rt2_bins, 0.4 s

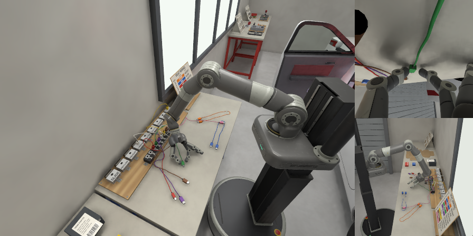R 530 -35 26, -27 59 -76, -91 -42 0, 23, tips 0 -24 176, 30 125 157, 0 22 178, -30 124 157. Base. Camera 528 639 951, 4 -76 -65, -100 -4 -1

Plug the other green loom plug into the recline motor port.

0 128 128 125 128 128 128 227 128 132 128 128 128 128 128 125 128 128 128 128 128 128 128
